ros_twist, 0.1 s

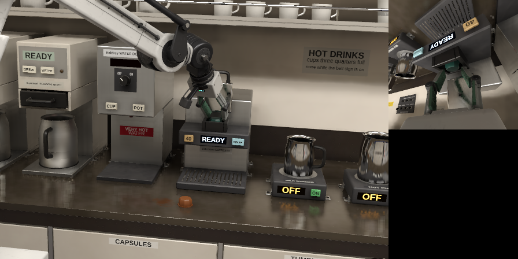R 668 -482 216, 59 -21 -78, 34 94 0, 41. Camera -783 -605 534, 96 12 -24, 14 -99 4

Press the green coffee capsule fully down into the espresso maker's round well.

twist: {linear: {x: 0.000, y: 0.000, z: 0.000}, angular: {x: 0.00, y: 0.00, z: 0.00}}
gripper: {position: 0.057}
